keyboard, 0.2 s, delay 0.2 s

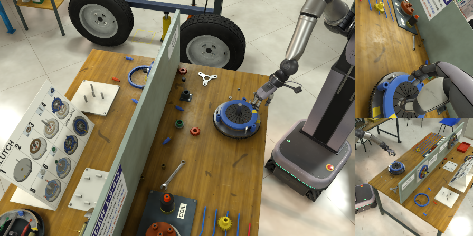R 354 1065 926, 0 100 0, -91 0 -42, 36, tips 12 15 105, 20 63 106, 5 64 106, -8 33 55. Base. Camera 1244, 0 78 63, 100 0 0

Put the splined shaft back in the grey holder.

> d2 r1 s2 B 4 -21 0.0
